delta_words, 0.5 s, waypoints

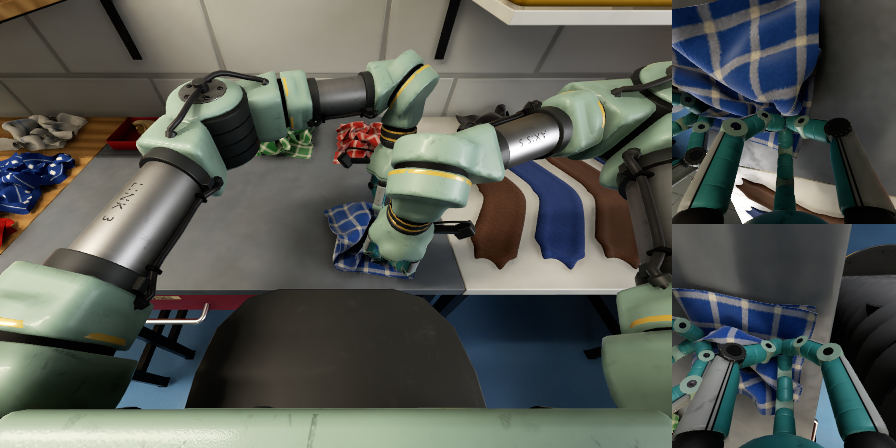R 98 403 239, 1 99 17, -53 15 -84, 0, tips 0 -8 143, 5 0 141, -5 4 143. L 103 403 352, -2 98 -21, -49 17 85, 1, tips 0 11 144, 7 -2 141, -8 -2 142. Base. Head 0 52. Camera 1207, 0 79 62, 100 0 0

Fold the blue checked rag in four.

R left 28 up 33 away 4 tipnear 1 open 21t500520487i477489481m525485478 L left 23 up 30 away 2 tipnear 2 open 14t500480486i476512482m524512480 B500500500
